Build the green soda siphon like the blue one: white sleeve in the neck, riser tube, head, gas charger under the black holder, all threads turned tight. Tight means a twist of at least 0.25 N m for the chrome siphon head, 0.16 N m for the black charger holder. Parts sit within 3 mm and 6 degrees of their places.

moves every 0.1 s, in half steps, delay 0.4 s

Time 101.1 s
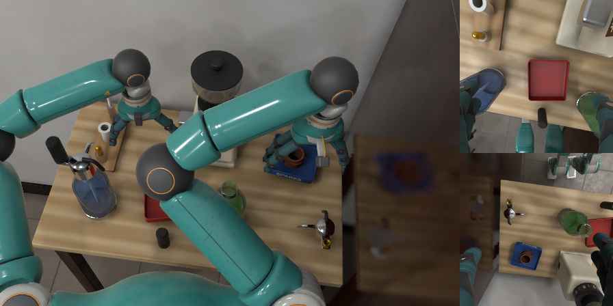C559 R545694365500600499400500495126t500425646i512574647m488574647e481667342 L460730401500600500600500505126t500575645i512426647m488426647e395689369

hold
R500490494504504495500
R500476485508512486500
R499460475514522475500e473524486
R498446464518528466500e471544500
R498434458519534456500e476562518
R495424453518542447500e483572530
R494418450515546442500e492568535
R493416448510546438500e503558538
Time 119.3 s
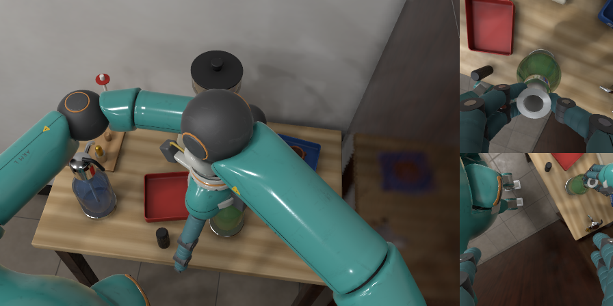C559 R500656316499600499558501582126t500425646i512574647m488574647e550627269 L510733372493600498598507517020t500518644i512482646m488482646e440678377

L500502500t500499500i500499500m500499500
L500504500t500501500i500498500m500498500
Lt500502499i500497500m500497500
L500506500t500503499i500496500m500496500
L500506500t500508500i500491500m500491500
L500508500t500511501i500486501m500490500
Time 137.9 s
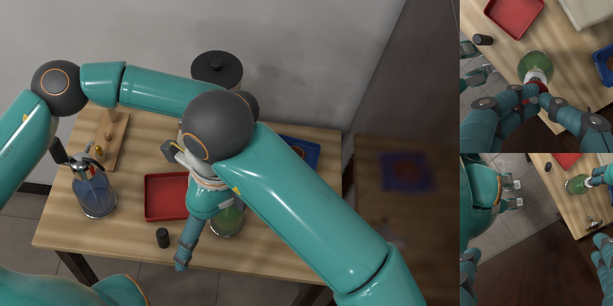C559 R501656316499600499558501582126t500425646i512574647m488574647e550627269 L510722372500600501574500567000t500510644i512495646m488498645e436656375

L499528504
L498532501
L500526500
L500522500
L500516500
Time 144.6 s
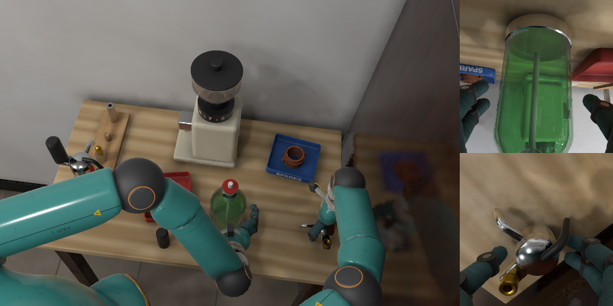C559 R571778366500600500573500568067t500457646i512541647m488541647e557689300 L509765369497553585400500496111t500564645i512437647m488437647e469677341

Rt500504500i500495500m500495500 Lt500495500i500504500m500505500
hold
R500500500t500505500i500495500m500495500 Li500504500m500505500
Rt500505500i500495500m500495500 Lt500497500i500504500m500505500
Rt500505500i500495500m500495500 Li500504500m500505500
Rt500505500i500495500m500495500 Lt500498500i500504500m500505500
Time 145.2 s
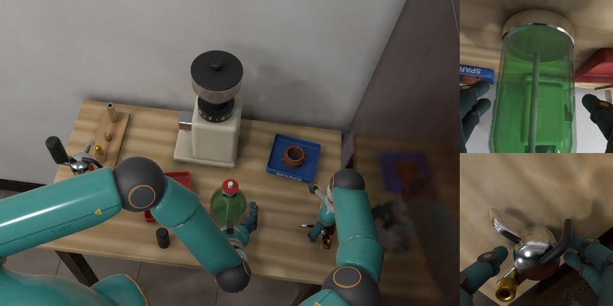C559 R572780366500600500573500568066t500458646i512540647m488540647e556690300 L509766371497553585400500496109t500563645i512438647m488437647e468678342

Rt500506500i500495500m500495500 Lt500498500i500504500m500505500
Rt500506500i500495500m500495500 Lt500497500i500505500m500505500
Rt500506500i500494500m500499500 Lt500497500i500505500m500505500
Rt500502499i500499499m500499499 Lt500496500i500505500m500505500
Rt500512497i500492498m500491498 Lt500496500i500505500m500501500
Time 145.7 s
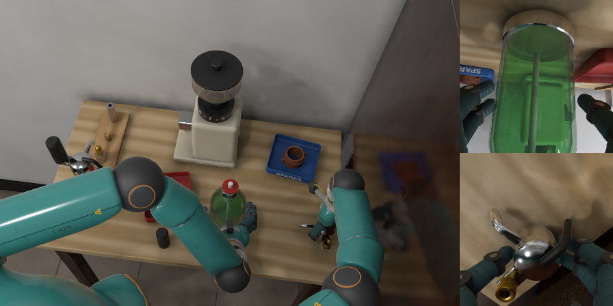C559 R572780366500600500573500568049t500466646i512532647m488532647e556690300 L509766371497553585400500496095t500557645i512444647m488446647e468678342

Rt500522493i500484496m500482496 Lt500496500i500499500
Rt500529489i500478493m500477493 L500500500t500496500i500499500
Ri500479494m500478494
Ri500478494m500477494 Lt500499500
Lt500491500i500508500m500509500
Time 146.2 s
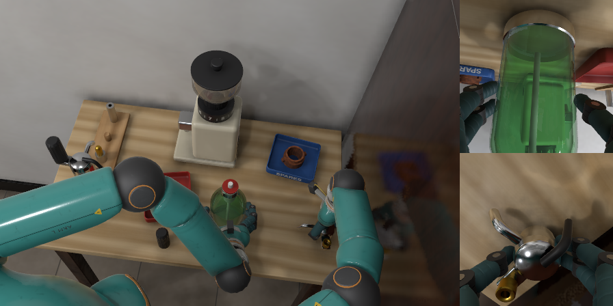C559 R572780366500600500573500568044t500469646i512529647m488531647e556690300 L510766371497553585400500496086t500552645i512449647m488450646e468678342

Lt500480499i500517500m500517500
Lt500471497i500523499m500524499
R500492500
R500478500 Lt500470495i500523498m500524497
R498458501 L498502499
R491444502
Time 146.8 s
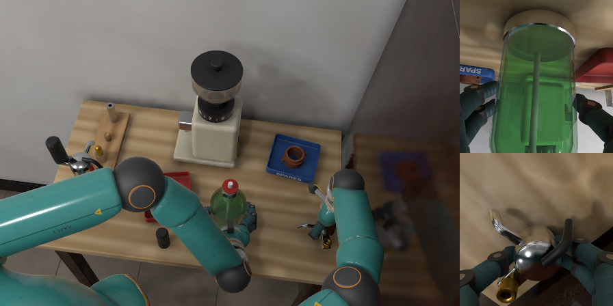C559 R572780366500600501573500568042t500470645i512529647m488530647e556690300 L510766371497553585400500496081t500549645i512450647m488451647e468678342

R479432506
R463426514 L500504500
R448420520
R439418522498498499500
R437418517
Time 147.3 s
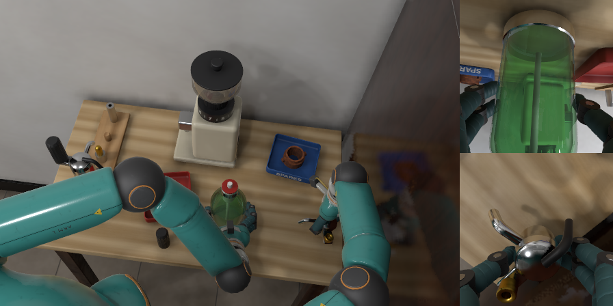C559 R571772367500600501573500568042t500470645i512529647m488530647e558685298 L510766371497553585400500496080t500548646i512451647m488451646e468678342

R436420512500496500500e486444506
R436420506
R434420497499498502500
R431422488
R427428478
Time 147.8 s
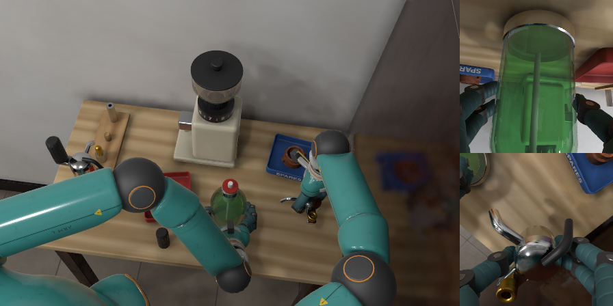C559 R557751371500600500572500569042t500470645i512529647m488530647e556672299 L510766371497553585400500496080t500548645i512451647m488452646e468678342

R421434479
R418442482
R419454486e475460505
R425466492
R443484496
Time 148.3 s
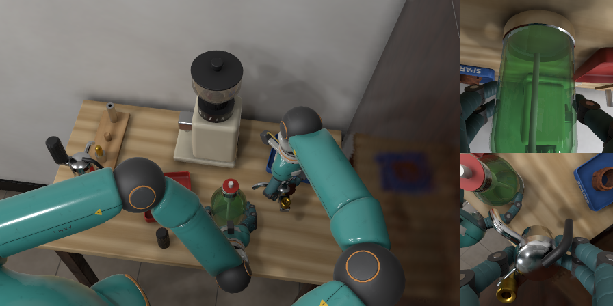C559 R538730370500600501571500570042t500470645i512529647m488530647e554657297 L510766371497553585400500496080t500548645i512451647m488452646e468678342

R461506497
R482512499
R494508500
hold
hold
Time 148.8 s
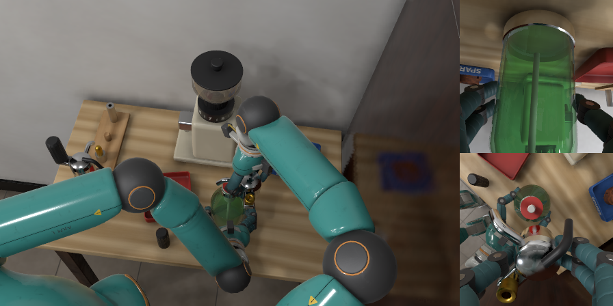C559 R518720366500600500571500570042t500470645i512529647m488530647e548649298 L510766371497553585400500496080t500548645i512451647m488451646e468678342

hold
R490500512
R479502523
R471506529
R470510531501500498500
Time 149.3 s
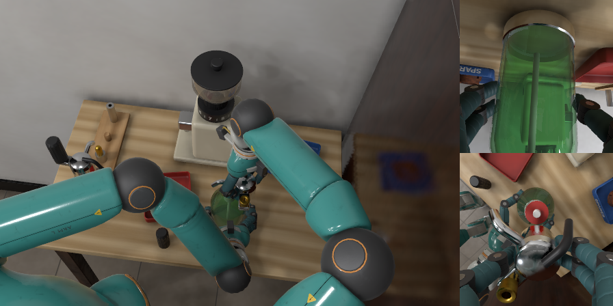C559 R516721366500600500571500570042t500470645i512529647m488530647e548649299 L510766371497553585400500496080t500548645i512451647m488451646e468678342

R479516523
R490520512
R499522504
R500522500
R500522500
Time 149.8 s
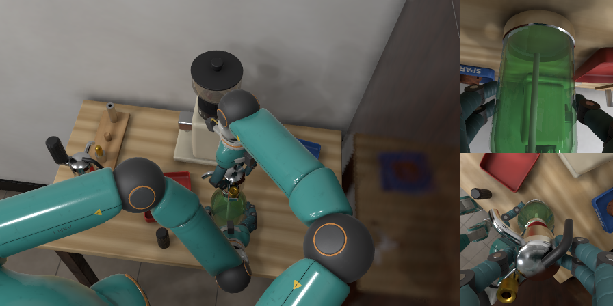C559 R510723372500600500571500571042t500470645i512529647m488530647e543651305 L510766371497553585400500496080t500548645i512451647m488451646e468678342

R500520500
R500520500
R500518500
R500510500
R501504502
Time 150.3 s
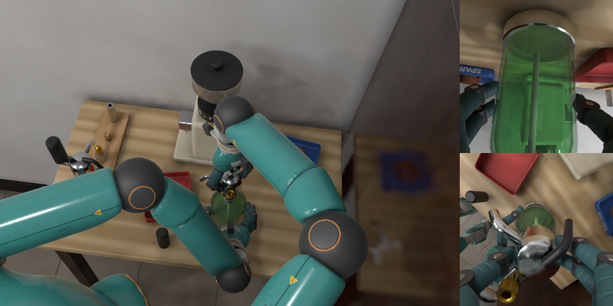C559 R509729373500600500571500570042t500470645i512529647m488530647e542654308 L510766371497553585400500496080t500548645i512451647m488451646e468678342

R501504502 L500506500
hold
R501504502500504500500
R501504504500526500500e493492502
R503504505500554500500
R503504505500580500500
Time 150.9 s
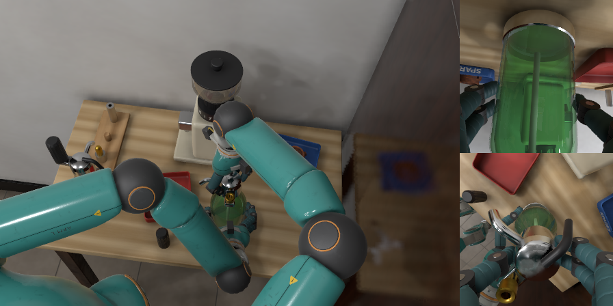C559 R509732373500600500571499570042t500470645i512528647m488530647e542656308 L509766371497553585400500496080t500548645i512451647m488452646e468678342

R503504505500600500500
R503504505502608501500e487482502
R503504505502610501500
R503504503502610501500
R505502504502610501500e485480500
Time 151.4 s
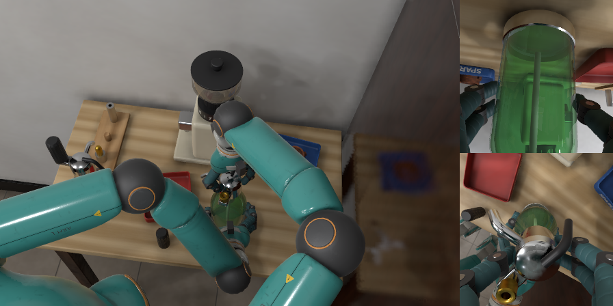C559 R509732373501600500591499541042t500470645i512528647m488530647e541654308 L510766371497553585400500496080t500548645i512451647m488452646e468678342

R505502504502610501500
R505502504502610501500
R504502501502608501500e481476501
R504502501502608501500t500527491i500478493m500477493
R504502501502610501500
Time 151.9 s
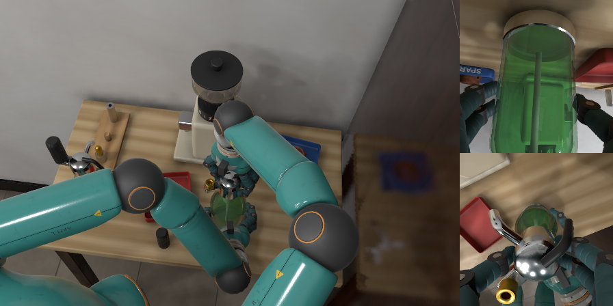C559 R509732373501600500589499454042t500470645i512528647m488530647e537649309 L509766371497553585400500496080t500548645i512451647m488452646e468678342

R506502502502610501500
R504502501502610501500e473474498
R504502501502610499500
R502500501502610499500
R502500501502610499500e484486499
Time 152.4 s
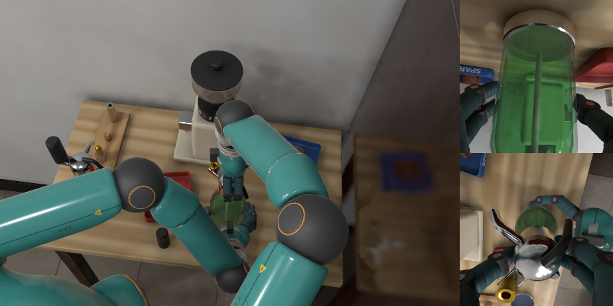C559 R509732373500600499498499400042t500470645i512528647m488530647e532643309 L509766371497553585400500496080t500548645i512451647m488452646e468678342

R502500501502608501500e497494497
R502500501502608501500e499496498
R500500500502608499500e493496502
R499500502501608498500e496498501
R499500502501608498500
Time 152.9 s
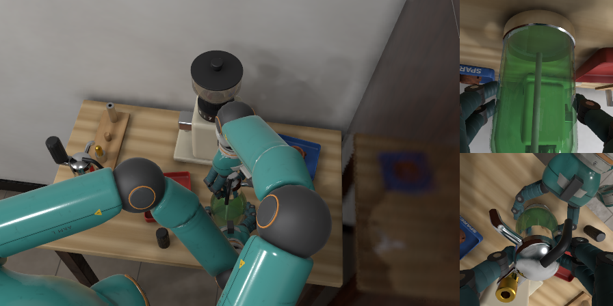C559 R510733372500600500414500449042t500470645i512528646m488530646e526638309 L510766371497553585400500496080t500548645i512451647m488452646e468678342

R499500502502608501500
R499500504502608501500
R499500504500606500500
R497500503500590500500e452484509
R497500503500570500500e434482512
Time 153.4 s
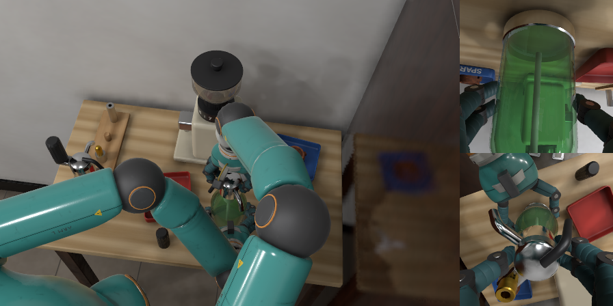C559 R509733372500600500411500545042t500470645i512528646m488529646e524637309 L510766371497553585400500496080t500548645i512451647m488452646e468678342

R499500504501540498500
hold
Re490498499
hold
hold
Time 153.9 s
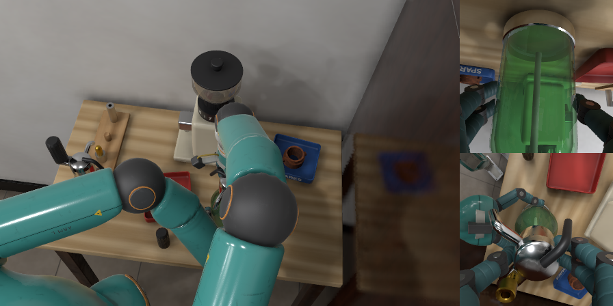C559 R509733372500600500478500597042t500470645i512528646m488529646e512632310 L510766371497553585400500496080t500548645i512451647m488452646e468678342

R499498502t500521494i500484496m500483496
Rt500507499i500494499m500494499
Rt500499500i500501500m500501500
R499496502t500498500i500502500m500502500
R499494502500498500500t500498500i500504500m500503500
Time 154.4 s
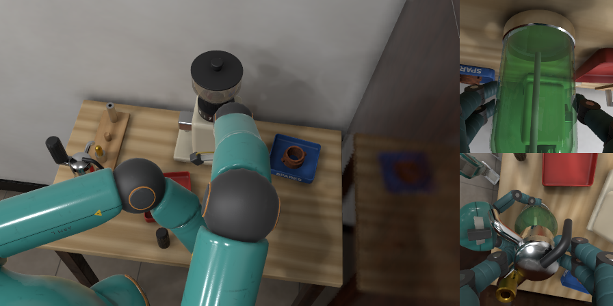C559 R509733372501600500483500599042t500469645i512528646m488529646e509631311 L510766371497553585400500496080t500548645i512451647m488452646e468678342

R499486502500496500500t500497500i500504500m500504500
R500470500499494502500t500490499i500511500m500510500
R502454499499490502500t500489499i500510500
R503446497500486500500t500494500
R501450496500480500500t500499500
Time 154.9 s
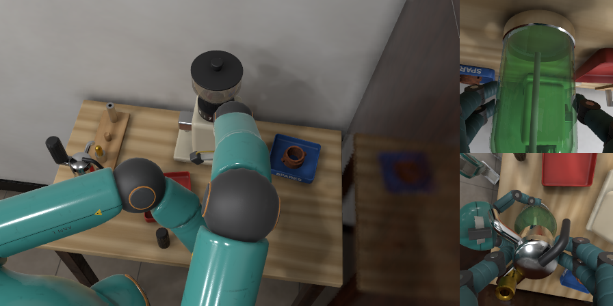C559 R509732372501600500483500599047t500466646i512529647m488531647e509631311 L510766371497553585400500496080t500548645i512451647m488452646e468678342

R501470498498464499500
R502492501498444499500e535508496
R501502502498420499500t500501500e552520499
R502502501498402499500e566528496
R502502501498396499500
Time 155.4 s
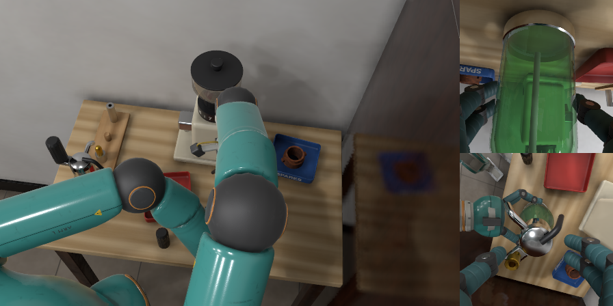C559 R509720372500600501472499596068t500456646i512541647m488541647e510626306 L510766371497553585400500496080t500548645i512451647m488452646e468678342

R502502501500396500500
R499500502500394500500
R499500502498394499500
R501500502498394499500
R501502502498394499500
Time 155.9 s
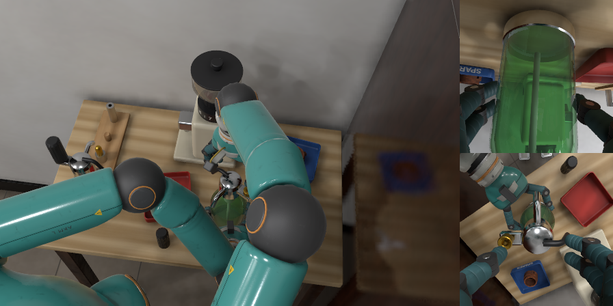C559 R510719372500600500413500549067t500457645i512541647m488541647e523631305 L510766371497553585400500496080t500548645i512451647m488452646e468678342

R500502500498394499500
R498502499498394499500
R499500502500394500500e516518503
R499500502500394500500
R498500499498394499500
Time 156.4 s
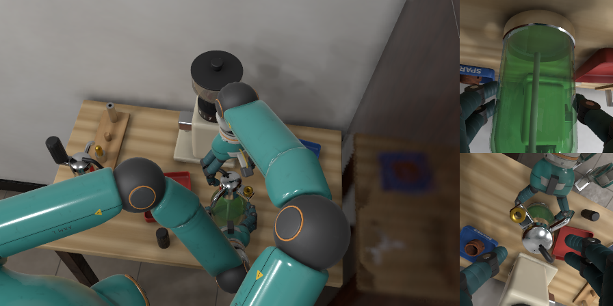C559 R510719373500600500411500454067t500457645i512541647m488541647e531637305 L510766371497553585400500496080t500548645i512451647m488452646e468678342

R498504499498394499500
R500502500498394499500
R500500500498394499500e512518501
R500500500498394499500
R499500502498394501500
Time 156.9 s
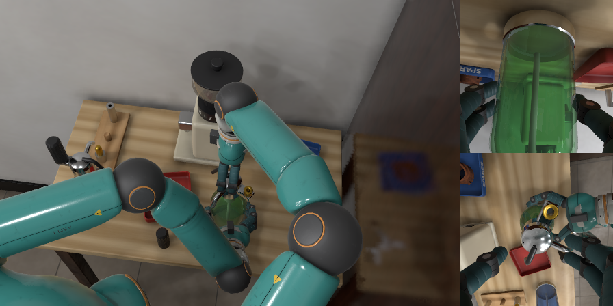C559 R509719373500600500481501402067t500457645i512541647m488541647e536642305 L510766371497553585400500496080t500548645i512451647m488452646e468678342

R500502500498392501500
R500502500500392500500e510514501
R500502500500394500500
R500500500498394499500
R501498498498394499500
